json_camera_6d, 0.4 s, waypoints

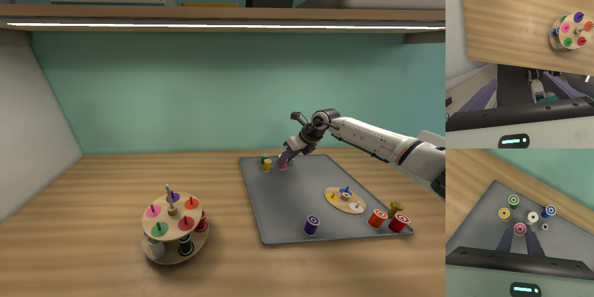R 260 54 722, -21 55 81, 90 -22 38, 30. L -355 102 175, 0 87 50, 94 -17 29, 128. Base. Head -20 30. Camera 472, 0 -87 -50
{"right": {"position": [0.260, 0.054, 0.722], "rotation": [-0.391, -0.803, 0.449, 0.896, -0.221, 0.385], "gripper": 0.030}, "left": {"position": [-0.355, 0.102, 0.175], "rotation": [-0.340, -0.469, 0.815, 0.940, -0.171, 0.294], "gripper": 0.128}, "base": [0.000, 0.000, 0.000], "head": [-0.346, 0.523]}

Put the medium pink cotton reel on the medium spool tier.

{"right": {"position": [0.149, 0.027, 0.631], "rotation": [-0.631, -0.713, 0.307, 0.702, -0.356, 0.616], "gripper": 0.023}, "left": {"position": [-0.355, 0.102, 0.174], "rotation": [-0.340, -0.470, 0.815, 0.940, -0.171, 0.294], "gripper": 0.128}, "base": [0.000, 0.000, 0.000], "head": [-0.344, 0.524]}
